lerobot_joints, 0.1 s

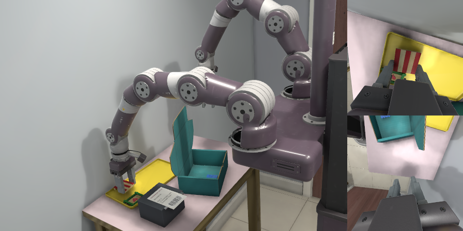R joints -1 25 19 103 0 32 -110, 445 -181 232, 1 0 -100, 94 35 1, 30. L joints 6 76 4 63 -1 36 0, 568 240 39, 1 1 -100, 10 -100 -1, 55. Torso joints 808. Base. Camera -319 947 777, 60 -70 -39, -79 -61 -12
{"right_j1.pos": -1.1, "right_j2.pos": 25.3, "right_j3.pos": 18.9, "right_j4.pos": 102.9, "right_j5.pos": 0.3, "right_j6.pos": 32.1, "right_j7.pos": -109.7, "right_grip.pos": 31, "left_j1.pos": 5.6, "left_j2.pos": 76.3, "left_j3.pos": 4.0, "left_j4.pos": 63.4, "left_j5.pos": -0.6, "left_j6.pos": 35.5, "left_j7.pos": 0.3, "left_grip.pos": 59, "t1.pos": 808.3, "forward.pos": 0.0, "left.pos": 0.0, "turn_left.pos": 0.0}

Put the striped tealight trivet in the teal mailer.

{"right_j1.pos": -1.1, "right_j2.pos": 25.2, "right_j3.pos": 18.9, "right_j4.pos": 102.9, "right_j5.pos": 0.3, "right_j6.pos": 32.1, "right_j7.pos": -109.7, "right_grip.pos": 31, "left_j1.pos": 6.3, "left_j2.pos": 68.5, "left_j3.pos": 6.1, "left_j4.pos": 71.1, "left_j5.pos": -0.1, "left_j6.pos": 34.0, "left_j7.pos": -0.2, "left_grip.pos": 54, "t1.pos": 808.4, "forward.pos": -0.1, "left.pos": -0.1, "turn_left.pos": 0.0}
